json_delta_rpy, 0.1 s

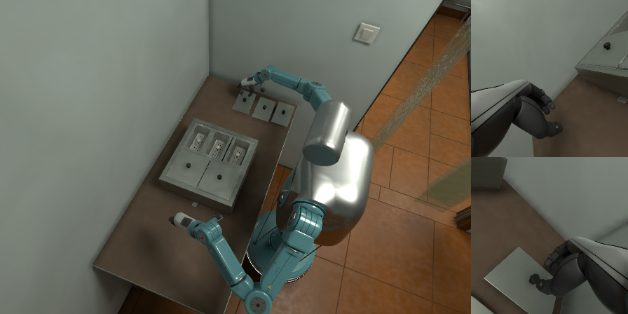R 521 -569 80, -1 1 -100, 100 3 -1, 30, tips 15 24 124, 21 69 125, 4 70 126. L 491 332 208, 20 -3 -98, -97 14 -20, 28, tips 15 -25 125, 22 -69 125, 4 -69 126. Base. Camera 227 656 1426, 12 -50 -86, -93 -35 7

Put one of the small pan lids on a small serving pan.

{"right": {"position": {"x": 0.1, "y": -0.4, "z": -2.4}}, "left": {"grip": 0.30}}
